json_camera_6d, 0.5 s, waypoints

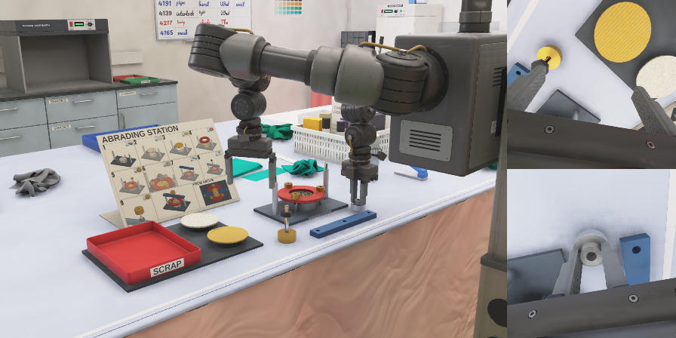R 331 97 1669, 2 96 28, 62 20 -75, 25. L -7 34 1426, 2 96 28, -93 -8 36, 110. Base. Camera 596, -2 -96 -28
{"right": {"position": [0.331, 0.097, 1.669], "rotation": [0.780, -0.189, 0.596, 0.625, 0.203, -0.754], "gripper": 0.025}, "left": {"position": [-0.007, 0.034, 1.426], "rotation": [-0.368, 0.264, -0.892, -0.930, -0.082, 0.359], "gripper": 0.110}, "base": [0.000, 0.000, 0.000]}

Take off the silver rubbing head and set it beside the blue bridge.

{"right": {"position": [0.331, 0.104, 1.670], "rotation": [0.786, -0.182, 0.590, 0.618, 0.202, -0.760], "gripper": 0.050}, "left": {"position": [-0.007, 0.033, 1.426], "rotation": [-0.368, 0.265, -0.891, -0.930, -0.082, 0.359], "gripper": 0.110}, "base": [0.000, 0.000, 0.000]}
